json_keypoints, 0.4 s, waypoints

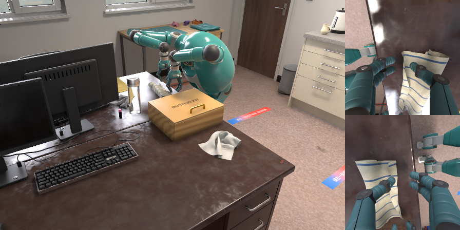R 339 -27 59, 0 0 -100, -99 14 0, 30, tips 0 -24 146, 12 23 147, -12 23 147. L 375 155 52, 0 0 -100, 100 -9 0, 30, tips 0 24 145, 12 -23 146, -12 -23 146. Base. Camera 1302 1485 810, -49 -71 -51, -83 56 1
{"right": {"points": [339.0, -26.5, 179.1, 363.2, -30.0, 59.0, 313.9, -23.1, 59.2], "thumb": [0.0, -23.9, 145.8], "index": [11.5, 23.2, 146.7], "middle": [-11.5, 22.8, 146.8]}, "left": {"points": [375.6, 155.1, 172.0, 400.4, 153.0, 52.0, 350.5, 157.5, 52.1], "thumb": [0.0, 24.3, 145.4], "index": [11.5, -23.0, 146.4], "middle": [-11.5, -23.0, 146.2]}, "base": [0.0, 0.0, 0.000]}

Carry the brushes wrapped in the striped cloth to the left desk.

{"right": {"points": [340.3, -54.9, 209.9, 369.9, -59.9, 89.8, 309.8, -49.7, 90.0], "thumb": [0.0, -30.3, 145.8], "index": [11.5, 29.6, 146.8], "middle": [-11.5, 29.7, 146.8]}, "left": {"points": [392.3, 144.1, 185.6, 424.4, 141.2, 65.6, 360.2, 147.0, 65.7], "thumb": [0.0, 32.3, 145.4], "index": [11.5, -31.0, 146.4], "middle": [-11.5, -31.0, 146.2]}, "base": [-0.1, 0.0, 0.000]}
